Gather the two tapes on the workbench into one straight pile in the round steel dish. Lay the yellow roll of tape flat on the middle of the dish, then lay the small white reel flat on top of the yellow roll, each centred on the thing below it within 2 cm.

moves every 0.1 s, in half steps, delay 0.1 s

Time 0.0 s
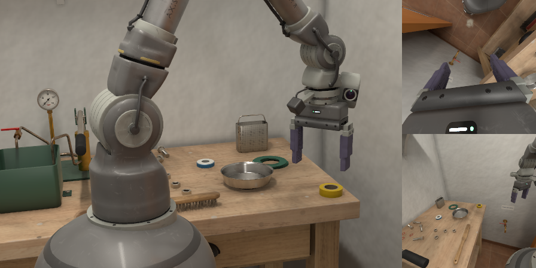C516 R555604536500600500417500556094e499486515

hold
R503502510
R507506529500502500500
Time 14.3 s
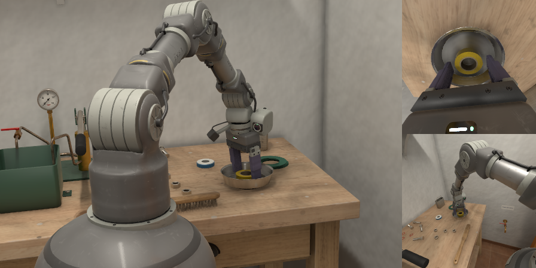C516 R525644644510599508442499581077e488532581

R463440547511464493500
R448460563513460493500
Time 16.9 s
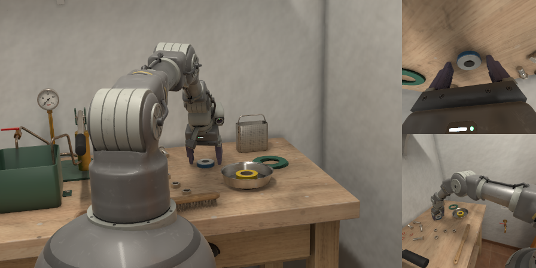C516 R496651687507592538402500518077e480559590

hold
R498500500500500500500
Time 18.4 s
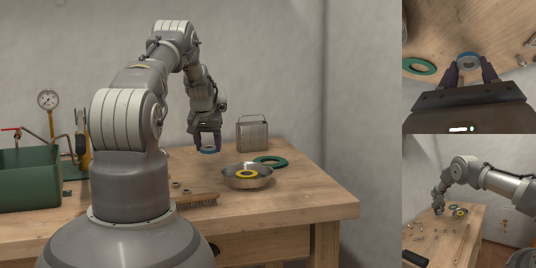C516 R501637680510592538403500525051e481540586

R571478390498514500500
R575490383498514500500
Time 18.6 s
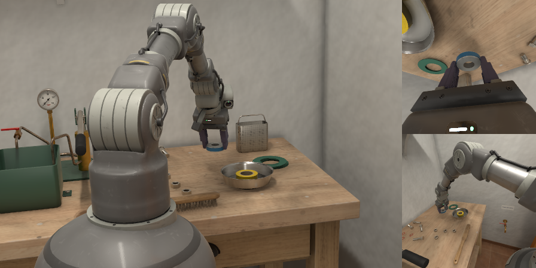C516 R507634671512592538404500529051e484531582

R578498379498514500500
R575504383498514502500
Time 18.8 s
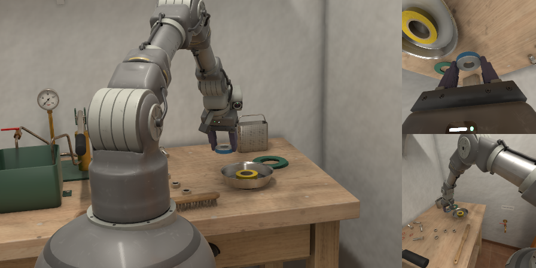C516 R514634661513592537406500533051e487525577

R571510390498514502500
R554518417498512500500
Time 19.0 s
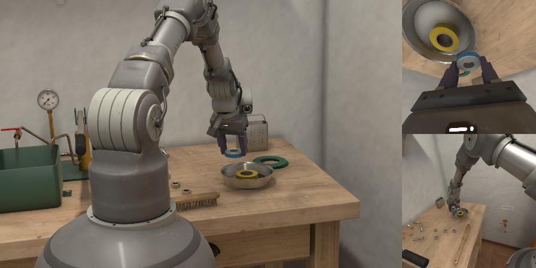C516 R520635651514592537407500537051e491521573

R535520445
R517516471500504500500
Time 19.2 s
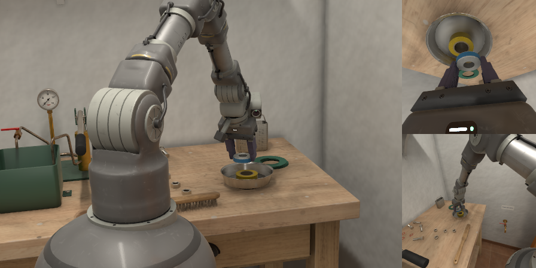C516 R524636645515592536408500540051e493520572

R509508489500502500500
hold
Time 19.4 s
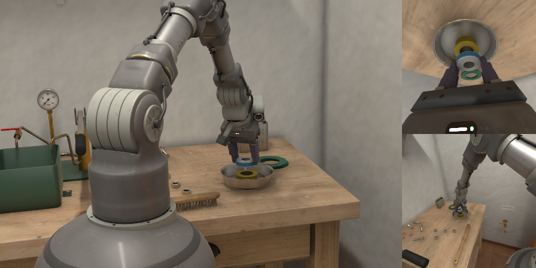C516 R525637644516592536409500540051e494520571

R500500500
hold
